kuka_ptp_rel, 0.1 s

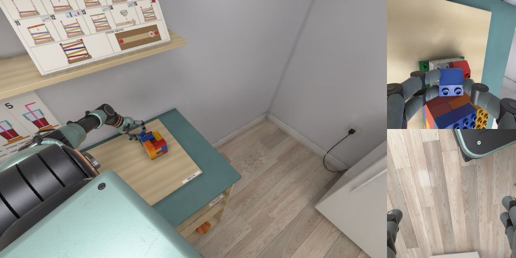R joints -27 19 100 17 -72 -67, 248 -332 743, 0 0 -100, 34 94 0, 126, tips 0 -75 146, 12 74 147, -12 74 147. L joints -3 57 51 99 -51 111, 428 661 880, 51 -15 -84, 81 -24 53, 27, tips 0 22 145, 12 -22 147, -12 -22 146. Torso joints 837. Base. Head 39 48. Camera 113 51 1597, 53 42 -74, 63 -78 0

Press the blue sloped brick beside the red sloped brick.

L: PTP_REL {A1 1.09, A2 -0.80, A3 -0.96, A4 -1.61, A5 -0.32, A6 -0.05}
L: GRIP(12.3)
